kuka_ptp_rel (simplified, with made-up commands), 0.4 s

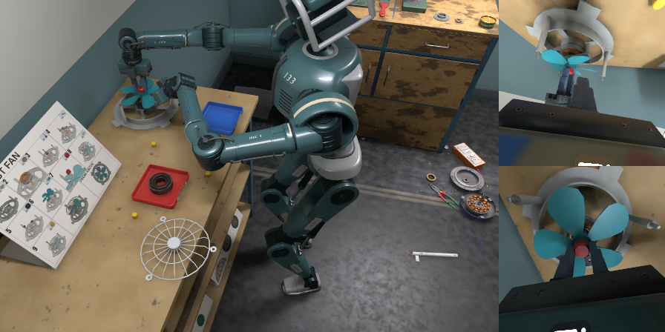R joints 80 21 -59 36 -118 98 114, 638 -292 109, 0 -1 -100, -97 25 0, 27. L joints 79 4 -84 83 -135 52 -135, 555 -169 159, 57 -54 -62, 69 72 0, 0. Torso joints 412. Base. Camera 286 989 1065, -3 -66 -75, -100 7 -2

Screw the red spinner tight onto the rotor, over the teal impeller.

R: PTP_REL {A1 -0.81, A2 -0.01, A3 2.53, A4 0.74, A5 -2.10, A6 0.64, A7 39.69}
R: GRIP(42.2)
L: PTP_REL {A1 0.03, A2 0.04, A3 0.02, A4 0.16, A5 -0.05, A6 0.09, A7 0.08}
